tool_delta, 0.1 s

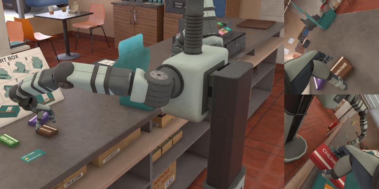R 148 577 1568, 0 100 -1, -62 0 -78, 50, tips 13 9 104, 18 72 106, 4 72 105, -10 71 102. L -421 666 1253, -1 100 1, -54 0 -84, 81, tips 13 8 104, 17 -83 106, 3 -88 105, -10 -87 102. Base. Camera 1654, -1 39 92, 100 2 0

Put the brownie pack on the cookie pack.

R501500500500500500485t500517498i500491499m500495499r500497500 L501500526500500500499t500497501i500497499m500502500r500501500 B500500500
